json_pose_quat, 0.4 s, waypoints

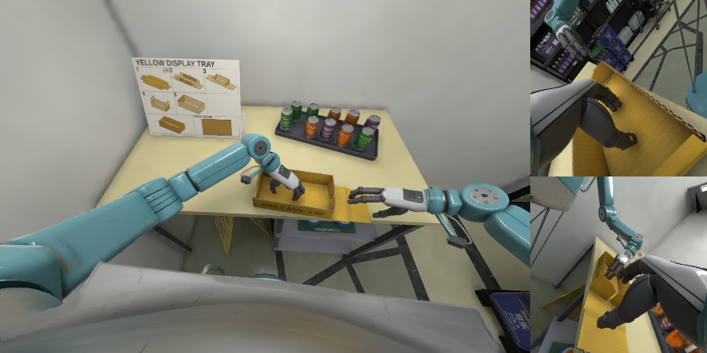R 365 -263 936, 11 43 -90, 22 87 44, 83, tips 15 -2 125, 21 96 126, 4 96 125. L 425 -31 867, 1 -1 -100, 21 98 -1, 59, tips 16 -8 124, 21 -82 125, 4 -82 125. Base. Camera 116 8 1419, 56 6 -82, 10 -99 0
{"right": {"position": [0.365, -0.263, 0.936], "rotation": [0.030, 0.120, 0.967, 0.224], "gripper": 0.083, "thumb": [0.015, -0.002, 0.125], "index": [0.021, 0.096, 0.126], "middle": [0.004, 0.096, 0.125]}, "left": {"position": [0.425, -0.031, 0.867], "rotation": [0.005, 0.107, 0.994, -0.006], "gripper": 0.059, "thumb": [0.016, -0.008, 0.124], "index": [0.021, -0.082, 0.125], "middle": [0.004, -0.082, 0.125]}, "base": [0.000, 0.000, 0.000]}

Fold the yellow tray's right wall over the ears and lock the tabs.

{"right": {"position": [0.318, -0.328, 0.901], "rotation": [0.056, 0.172, 0.939, 0.293], "gripper": 0.093, "thumb": [0.015, -0.007, 0.125], "index": [0.021, 0.101, 0.126], "middle": [0.004, 0.102, 0.125]}, "left": {"position": [0.421, -0.028, 0.856], "rotation": [-0.001, 0.134, 0.991, -0.007], "gripper": 0.055, "thumb": [0.015, -0.011, 0.124]}}
